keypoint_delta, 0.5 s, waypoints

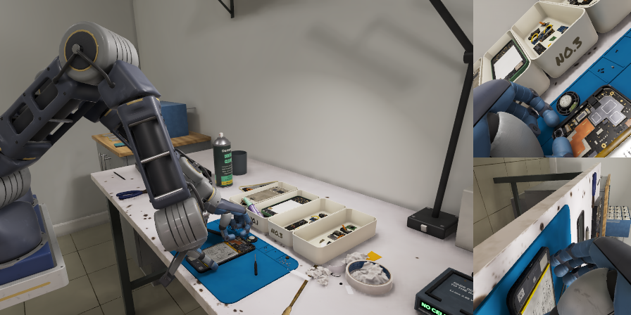R -95 402 633, 44 82 37, -61 -3 79, 68, tips 13 -1 105, 18 81 105, 3 77 105, -10 75 102. L -14 413 727, 14 98 -12, -83 5 -56, 8, tips 14 -23 89, 16 -50 92, 5 -37 55, -9 -35 49. Camera 418, -1 27 96, 100 5 0

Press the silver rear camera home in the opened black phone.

R500501500491499512509500488t500507500i500495501m500501500r500500500 L492481496515500511507497505t501496501i499497500m500500505r500501505
